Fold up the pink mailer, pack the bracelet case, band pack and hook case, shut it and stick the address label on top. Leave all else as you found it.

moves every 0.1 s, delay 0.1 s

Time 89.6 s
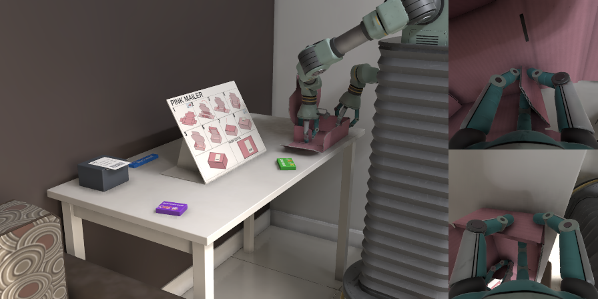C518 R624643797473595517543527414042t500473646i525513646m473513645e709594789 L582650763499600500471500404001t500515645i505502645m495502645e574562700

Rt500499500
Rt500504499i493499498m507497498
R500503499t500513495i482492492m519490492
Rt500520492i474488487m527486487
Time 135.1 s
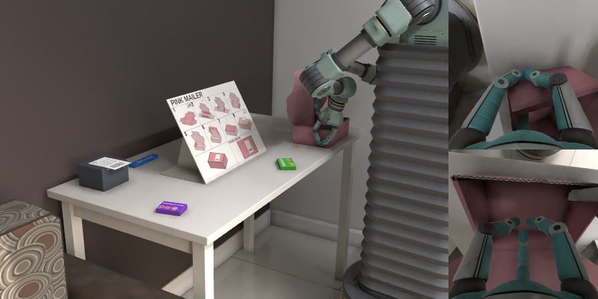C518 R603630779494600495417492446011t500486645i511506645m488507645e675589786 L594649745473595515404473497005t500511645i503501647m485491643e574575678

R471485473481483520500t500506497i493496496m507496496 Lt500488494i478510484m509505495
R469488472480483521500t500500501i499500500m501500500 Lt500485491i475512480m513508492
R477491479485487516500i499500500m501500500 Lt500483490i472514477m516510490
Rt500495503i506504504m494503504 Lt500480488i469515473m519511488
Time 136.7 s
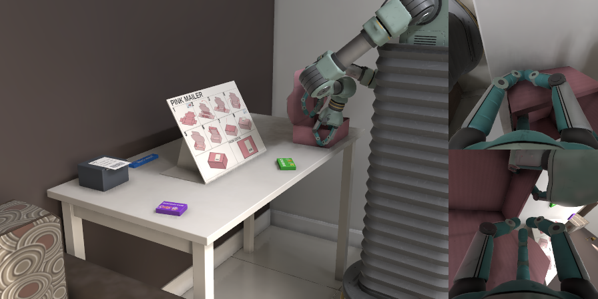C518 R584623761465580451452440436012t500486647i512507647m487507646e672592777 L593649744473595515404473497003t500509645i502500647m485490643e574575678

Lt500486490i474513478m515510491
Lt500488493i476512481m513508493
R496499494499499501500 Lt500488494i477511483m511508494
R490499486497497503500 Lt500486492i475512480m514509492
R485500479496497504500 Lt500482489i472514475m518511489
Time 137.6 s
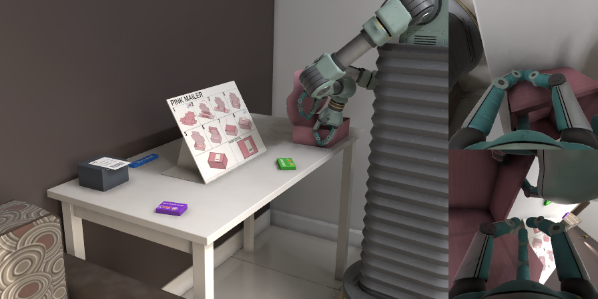C518 R580623755464577447456436437012t500486647i512507647m487507646e669592774 L593648744473595515404473497003t500509644i502500647m485490643e574575678

Lt500487491i475512479m514509491
R499499497 Lt500494495i482508487m507505496
R495501489 Lt500500499i490502494m499501500
R492502484 Lt500503501i495499498m495498502
R493501486 Li496499498
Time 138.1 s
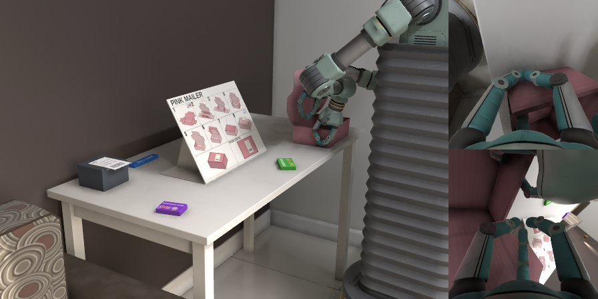C518 R579623754463577447456436437012t500486647i512507647m487507646e669592773 L594648744473595515404473497005t500511644i501500647m483490644e574575678

Lt500502500
Lt500498498i494502496m503502499
Lt500488493i482509486m516510492
Lt500479487i473515473m527516483
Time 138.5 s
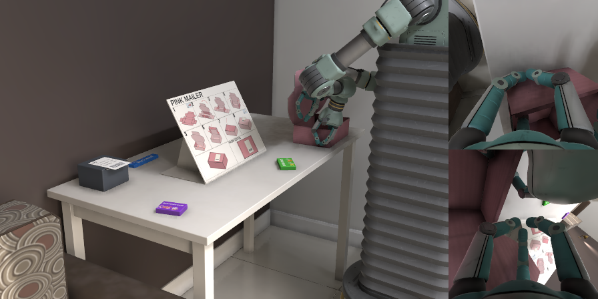C518 R577624751463577447456436437012t500486647i512507647m487507646e667592771 L593649744473595515404473497010t500513644i500499646m479488645e574575678

Lt500483489i476513477m524514485
Lt500491494i483508486m516509492
R502498499 L502498499t500498499i491503494m508504497
Lt500504502i499498500m500499501
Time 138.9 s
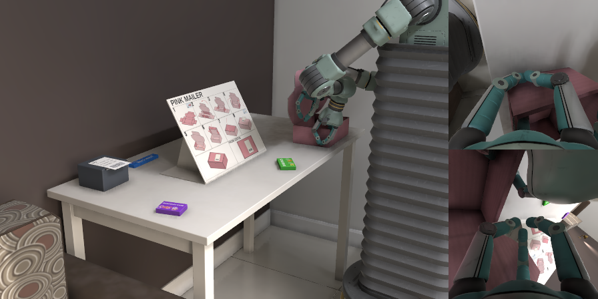C518 R577624751463576447456436437012t500486647i512507647m487507646e667592771 L593649744473595515404473497007t500510642i498500644m481490644e574575678

R502498499 Lt500505502i500497501m499499501
R502498499
Lt500500499i496500498m503502499
Lt500487493i483508486m516510491
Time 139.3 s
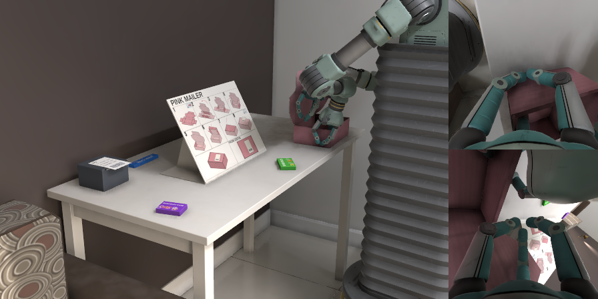C518 R577623751463577447456436437012t500486647i512507647m487507646e667592771 L594648744473595515404473497011t500515644i500499646m479488646e574575678

Lt500478487i473515474m527516482
Lt500480488i473514474m528516482
R503503503 Lt500488493i480510483m520511489
R506510509 Lt500495497i487505491m513506494
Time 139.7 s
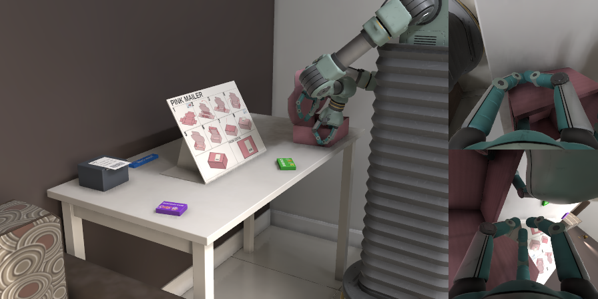C518 R577623751463577447456436437012t500486647i512507647m487507646e667592771 L594648744473595515404473497007t500509642i497500644m481490644e574575678

R508516511 Lt500502501i495500498m505502499
R506517508 Lt500506502i500497501m499499501
R503514503 Li500497501
R502512501
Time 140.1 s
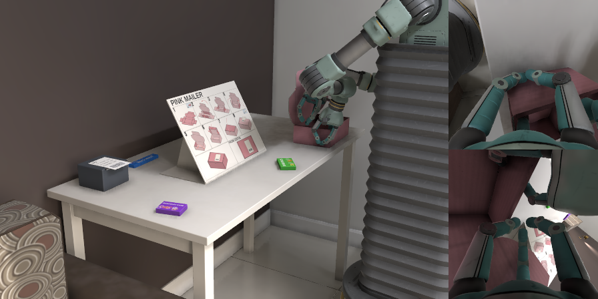C518 R579629754463576447456436437012t500486647i512507647m487507646e669593772 L594648744473595515404473497011t500514643i498499645m479488646e574575678

R501510500 Lt500490495i486506489m514509493
R502509501 Lt500479489i475514477m526515484
R502509501t500496501 Lt500478486i472515471m530517479
R502509500t500493503 Lt500487492i479511481m521512487
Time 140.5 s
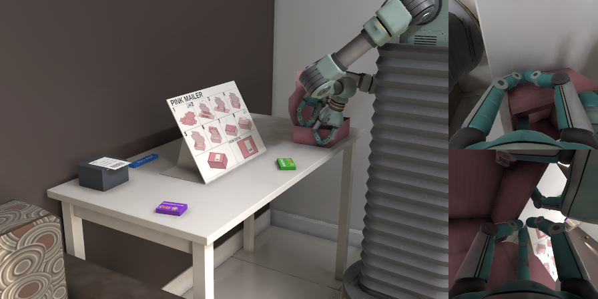C518 R579632754463576447457435437008t500492644i512507647m487507646e670594771 L594649744473595515404473497007t500509642i497500644m481489645e574575678

R502509500t500490505 Lt500494497i486506489m514508493
Rt500487506 Lt500501500i493501496m506503497
Rt500484507 Lt500506502i500497501m499499500
Rt500481508 Lt500505502
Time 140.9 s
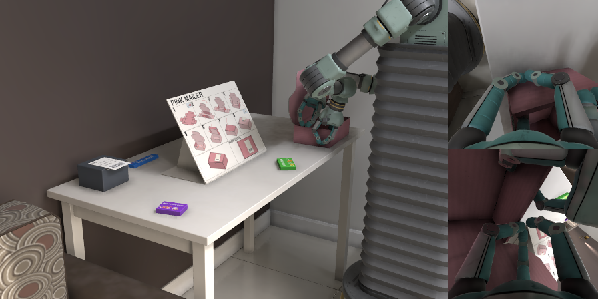C518 R579633754463576447457435437006t500496641i512507647m487507646e670594771 L594649744473595515404473497008t500512642i498500644m480489645e574575678

Rt500479509
Rt500477510 Lt500495498i491502495m507505497
Rt500476510 Lt500484492i479510484m520512490
Rt500474510 Lt500476486i471515471m529517481
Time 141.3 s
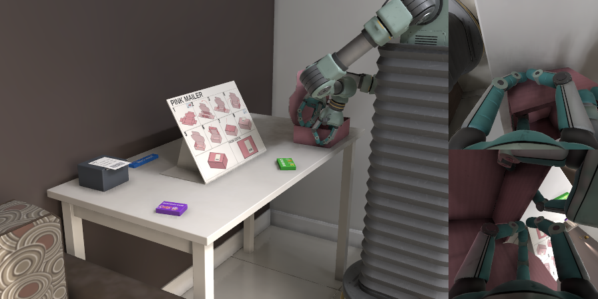C518 R579632754463576447457435437007t500494642i512507647m487507646e670594771 L594648744473595515404473497009t500513643i498500645m480489645e574575678

Rt500472510 Lt500483490i475512477m524514485
Rt500471510 Lt500491494i482508485m516509491
Rt500469510 Lt500498498i490503493m509505496
Rt500468510 Lt500501500i494500496m506503498
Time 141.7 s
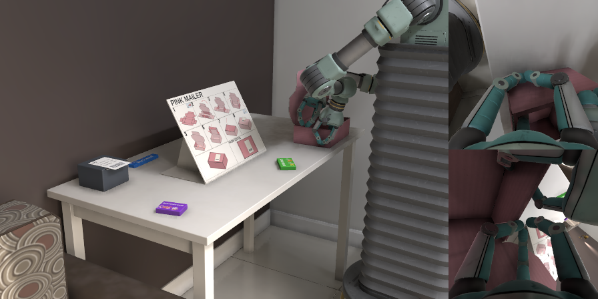C518 R579632754463576447457435437008t500492643i512507647m487507646e670594771 L594648744473595515404473497007t500510642i498500644m481490644e574575678

Rt500467510 Lt500514502i510490502m498498500
Rt500466510 Lt500530504i530478505m486492502
Rt500466509 Lt500533503i539474504m481489502
Rt500465509 Lt500523501i533481500
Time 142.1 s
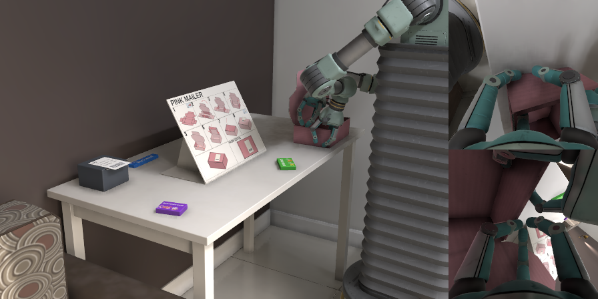C518 R579631754462576447457435437009t500491644i512507647m487507646e670593771 L594648744473595515404473497038t500532646i514487648m474485646e574575678

R502511501t500465509 Lt500510500i518491498m491495500
Rt500465509 Lt500502500i513495499
Li510498499
Rt500465509 Lt500499500
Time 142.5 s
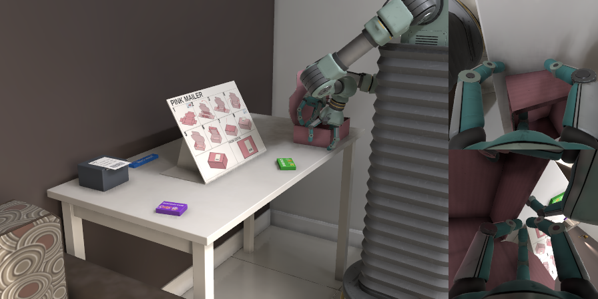C518 R579631754462576447457435437010t500489644i512507647m487507646e669593771 L594648744473595515404473497074t500547646i536477647m462478647e574574678

Rt500464509 Lt500499500i507499499
L500496499t500498500i505500500
L500485499
R502509500t500463508 L501474499i502500501
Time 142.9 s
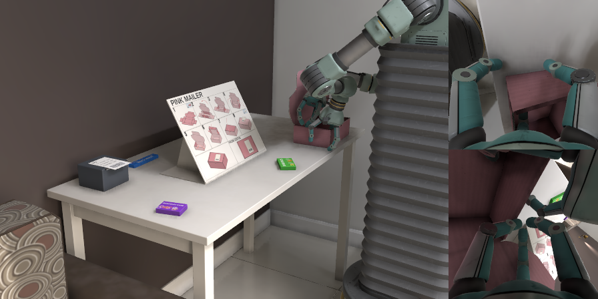C518 R579631754462576447457435438010t500489645i512507647m487507646e669593771 L594648744473595515404473497076t500546646i542477646m462478647e574574678

R501503498 L501467499i497501501
R500496495e497500495 L502465499t500499500i495501500
R500491494 L502465499i496501500
R502486494t500471506 L502464499
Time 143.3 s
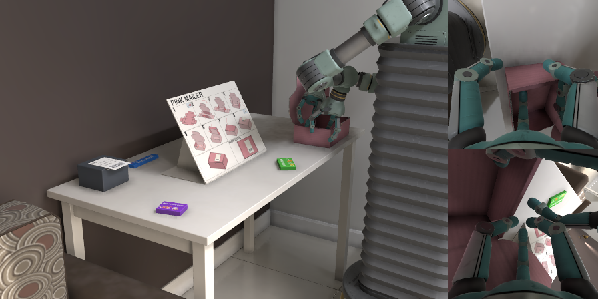C518 R578629753463576447457435437017t500479648i512507647m487507646e669593771 L594637744473595515404473497074t500545646i540477646m462478647e571571678

R507483495t500479504 L503465499
R509482496t500487502 L503468499
Rt500499500 L503479499
R504492497t500515498
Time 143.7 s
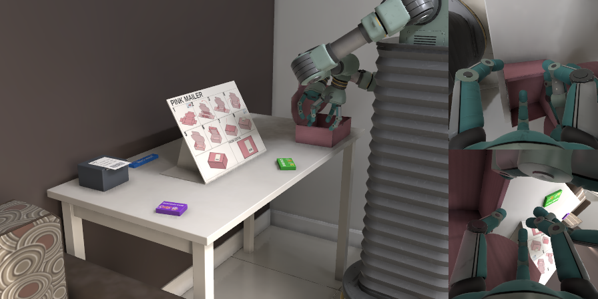C518 R579624752463577447456436437031t500458653i511507646m487507646e669593771 L595626744473595515404473497073t500544646i539478646m462478647e567565680

R502497498t500524495
Rt500521495i502500500
Rt500513496i503501501 Lt500501501
R506499505502502498500t500498498i510505501m494504500 L500497499502500500500
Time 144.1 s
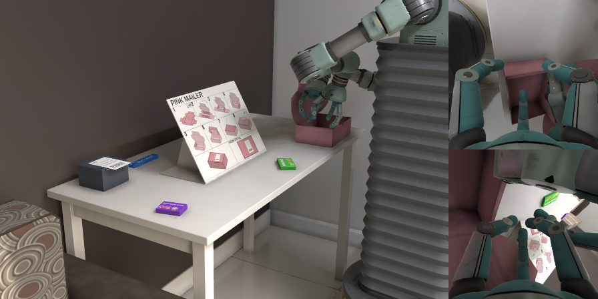C518 R580623751463577447456436437014t500482648i511507646m487507646e670593772 L595625743473595515404473497073t500544646i539478646m462478647e567564681

R518498520507506493500t500487499i520511500m487508500 L497494494506500499500
R531498536512511487500t500478500i529516499m480512500e514497524 L494491489511500498500
R539497547515514484500t500477500i524514499m479512500e517495531 L492490484514500497500
R541497549516515483500t500485500i512507500e516492533 L491489483515500497500
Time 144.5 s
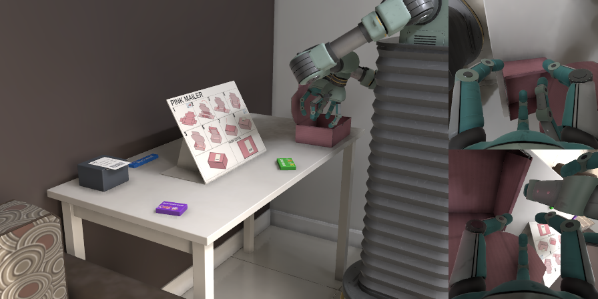C518 R586623759467584456446445436052t500467647i532518646m473516647e672593776 L594623742475594523403475495074t500545647i539478646m461478647e565564676

R541498549516515483500i503502501m492505500e514489535 L491489484515500497500
R540501548517515482500e512486533 L489489486515500498500
R537506543517515481500e508486528 L489489489515500497500
R533513535517515481500e503489519 L488488491515500497500
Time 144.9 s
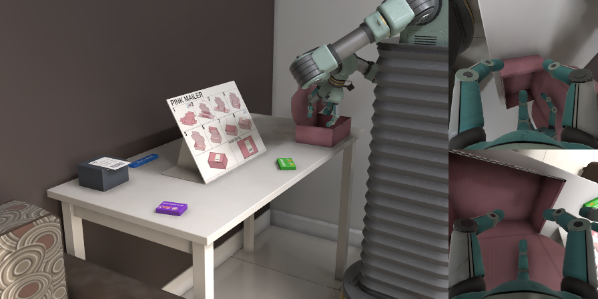C518 R600623776480596479426471439073t500456647i539523647m462522647e678590787 L590620737478589539403480491074t500545647i539478646m461478647e563564659

R526522526516515482500 L488488493515500497500
R519531517514513485500 L486488495514499498500
R511535509 L485488497514499498500
R506537504504503496500 L483487500513499498500
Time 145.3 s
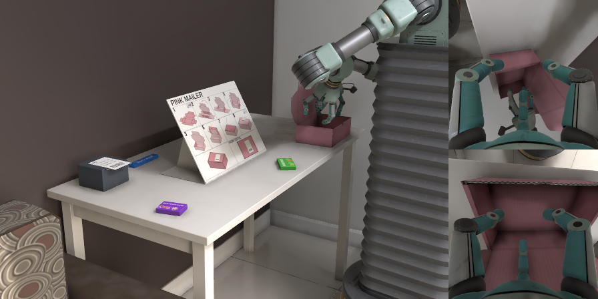C518 R609632785498600498413497450073t500456647i539523647m462522647e679588791 L585616735480582553402485487074t500545647i539478646m461478647e563561644

R504538501 L482487502512499497500
R503535500 L482487505512499497500
R501529500500500500500 L480487509512499497500
R501523500 L479487511512499498500
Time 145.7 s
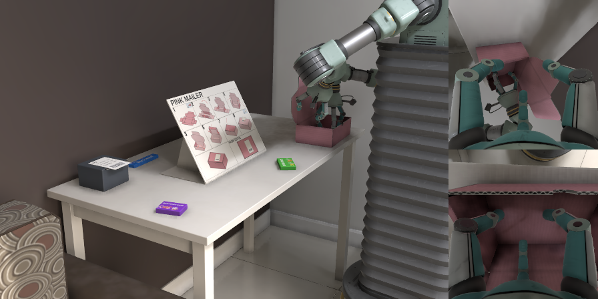C518 R610644786500600500413500451073t500456647i539523647m462522647e681591787 L579612736482574564402491484074t500545647i539478646m461478647e563558635

R501517500 L477487512512499498500
R501514500 L481488511511500498500
R501513500 L488492507
R502512500 L495495503504500500500
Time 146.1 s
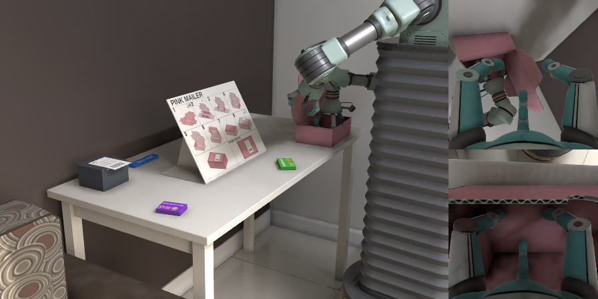C518 R610650786500600500413500451072t500456647i539521646m462521646e681592786 L572607741484566574402496483074t500545647i539478646m461478647e563556631

R503513500
Ri498502501
R503512500m499503501
hold
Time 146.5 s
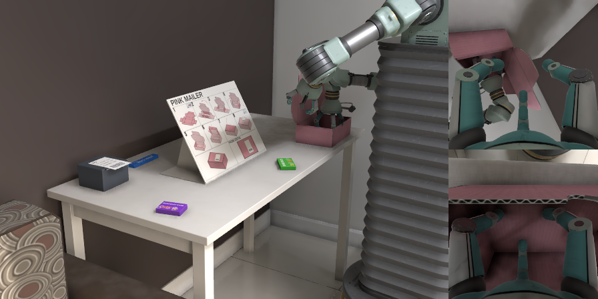C518 R610650786500600500413500451073t500455646i540521646m462520646e680591785 L571607741484564575402496482074t500545647i539478646m461478647e564555630

L501500502
Ri497503502m499504502 L497500506
L486500516
Ri497504502m498505502 L479499526500499499500
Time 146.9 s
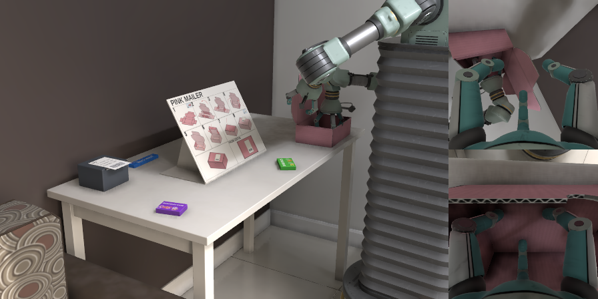C518 R610650786500600500413500451073t500455646i540521646m462520646e680591785 L570607741484564575402496482074t500545647i539478646m461478647e563556631

Rt500502501 L484499531500495499500
Rm498506502 L499500531500491498500
Ri496505502 L514500530500485497500
L523500528501482497500
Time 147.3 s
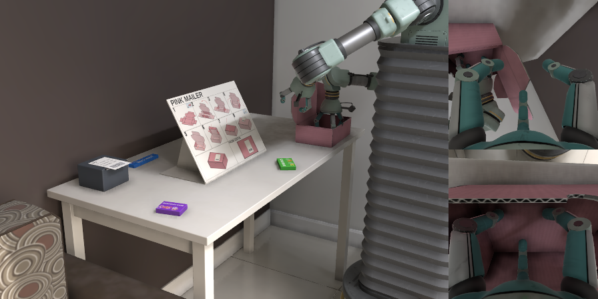C518 R610650786500600500413500451072t500455647i540521646m462521646e680591785 L566607751480564574403497476074t500545647i539478646m461478647e562557639

Rm497507501 L523499524501481497500
Ri496505502 L520500519501481497500
Ri495505502 L517500514502478496500
Rm497507501 L517500512503476495500t500499499
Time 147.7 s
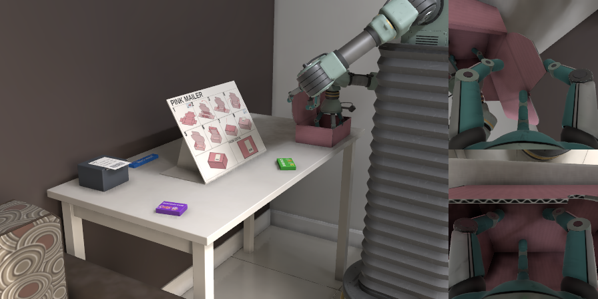C518 R610650786500600500413500451072t500456647i540522646m462521646e680591786 L573607759467564569410501456074t500546647i539478646m462478646e567569651

Ri495505501 L518500512504473495500
Ri495506502 L518501513504471494500i497501500m502502500
L519502515506470493500t500491499i491505499m508505499
Rt500502500m498505502 L519501517506471492500t500485498i485508497m515509497
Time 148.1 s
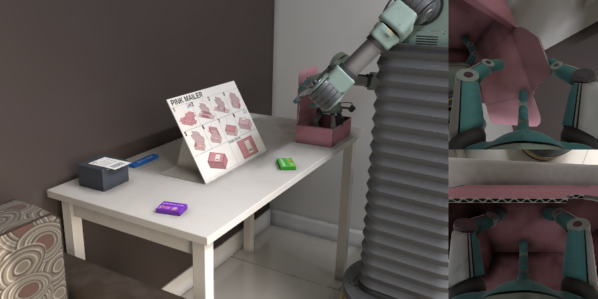C518 R610650786500600500413500451074t500455647i539521647m461524646e680591786 L578607761451564559429509430074t500548646i538478646m463479646e579582662

L518500518505474491500t500497500i502499500m497498500e550528542
Ri495507501 L516498518502479489500i507496501m491495501
Rm499502501 L515498517500485489500t500505501
L513498515499490490500m491495502
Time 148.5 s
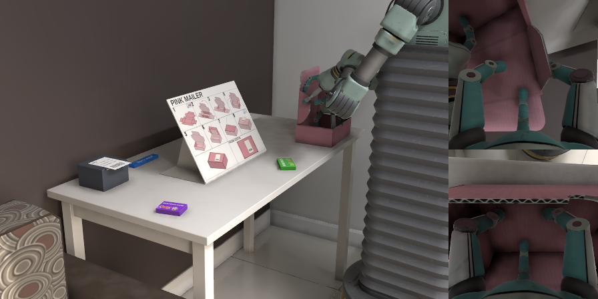C518 R610650786499600499413499451075t500456647i539521647m460525647e680592786 L584607767442567546454520414068t500546646i536479646m467481646e596593676

Rt500501500i494507501m499501501 L510499511m493496501
Rm499501501 L503500502499500499500t500497500m494496501
Rm499501501 L493501485500508504500t500496500
Ri497503501m499500501 L489501469500515508500
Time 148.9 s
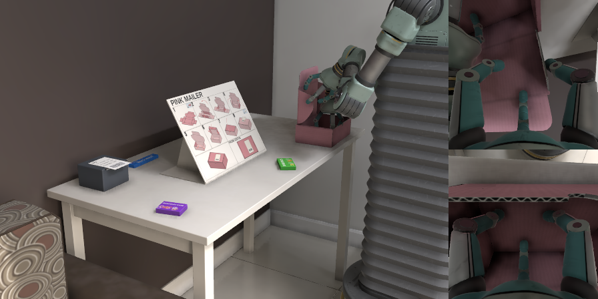C518 R609650786499600499413499451074t500456647i537525647m461524647e680592786 L586607769444571542460521411076t500547647i538478646m460477647e604595684

Rt500501500 L494502456500522511500t500496500m499500500
Ri498502501 L502501457500522510500m502502499
Rm499500501 L506501470500516507500m503502499
Ri499501501m499500501 Lt500500499
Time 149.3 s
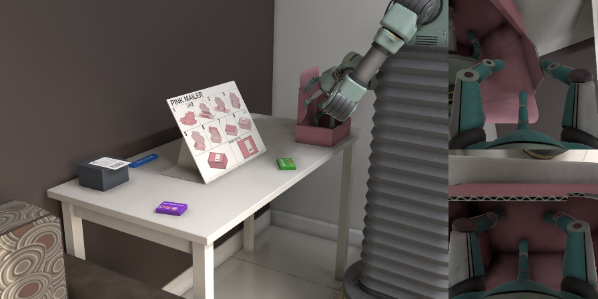C518 R609650786499600500413499451074t500455646i535527646m461523647e680592786 L585608756447565555438516423074t500543647i538478646m459477647e591592665

Ri500501501m499500501 Lm502501500
Ri501500501 Lt500501500
Rt500503500i501499501
Ri502498501m499499501
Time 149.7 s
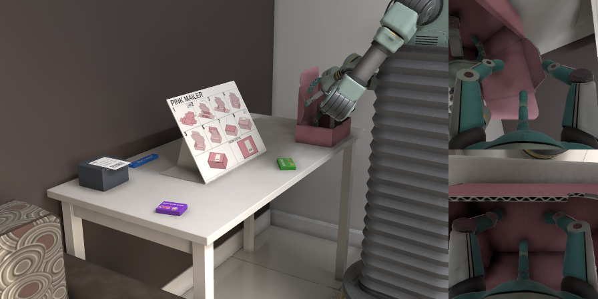C518 R609650786499600500413499451074t500455646i535527646m461523647e680592786 L585608755449564557435515425072t500544646i538478646m461478646e589590660

hold
Ri503497502 L499500501
Ri503496502m499499501
Ri504496502
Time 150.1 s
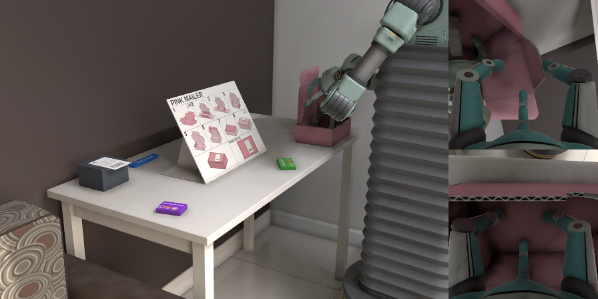C518 R609650786499600500413499451074t500454646i535527646m461523647e680592785 L585608755449564557435515425072t500544647i538478646m462478646e589590660

Ri504495502m499499501
Rt500504501i505495502
Ri505494502m499498501
R506512500t500505501i506494502 L500499499499500499500t500502500i503498500m498499500
R506500500t500505500i507493502 L498495487495497495500t500511500i510494500m491494500e499499498
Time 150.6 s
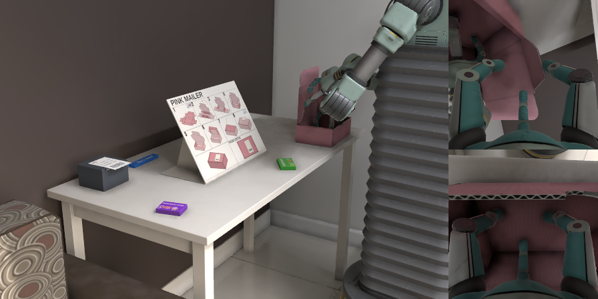C518 R609650786499600500412499452074t500454647i535526646m462523647e680592785 L585608755449564557435515425072t500544647i538478646m462478646e589590660

R506484500t500506500 L495489470489494490500t500515500i514492500m487492500e502501496
R507467500i508492501m499498500 L492486453485492486500i511494500
R504452500t500499500i502498500 L492488442483491484500t500506500
R508447500t500497500i497502499m501501500 L491492435483491482500e500499480
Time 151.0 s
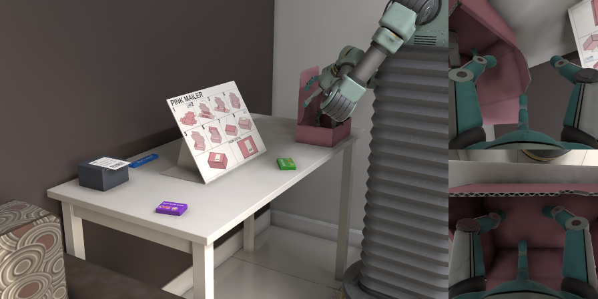C518 R610644786500600500413500452072t500459647i543518648m461521647e680591786 L583606744454576545442512420101t500559647i551471647m450471646e589591658

R511446501i496504499m501501500 L490495432484491482500e473478470
R518446505t500498500e506473542 L488496431484491481500e446451458
R524445507500499500500e510459557 L487498431484490481500e439436450
R533445510m500500499e517450563 L487499430484490479500e453438445
